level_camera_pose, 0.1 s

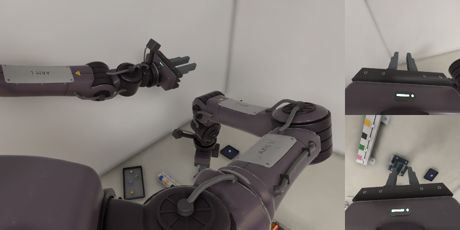R 95 693 672, 5 97 24, 22 -24 95, 29. L 41 363 759, 77 10 63, 57 31 -76, 22. Camera 763, -1 59 81, 100 2 0
R524673418505597524522476595029 L510591440577510563557531424022

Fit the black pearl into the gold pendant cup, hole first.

R524672418505597524522476595039
